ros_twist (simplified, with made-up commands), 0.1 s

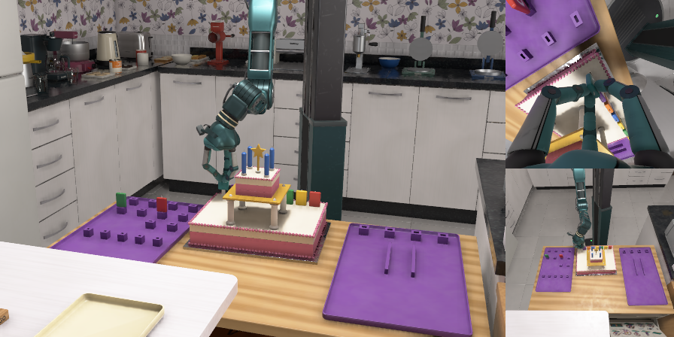R 234 336 130, -3 -6 -100, -99 -14 3, 5, tips 0 -8 148, 15 9 152, -7 4 148. Base. Camera 347 1959 653, -11 -95 -29, -99 12 1

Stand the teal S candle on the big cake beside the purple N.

twist: {linear: {x: 0.004, y: 0.007, z: -0.017}, angular: {x: 0.00, y: 0.00, z: 0.00}}
gripper: {position: 0.000}
thumb: {thumb_x: 0.000, thumb_y: 0.000, thumb_z: 0.000}
index: {index_x: 0.000, index_y: 0.000, index_z: 0.000}
middle: {middle_x: 0.000, middle_y: 0.000, middle_z: 0.000}
cmd_vel: {linear: {x: 0.000, y: 0.000}, angular: {z: 0.00}}
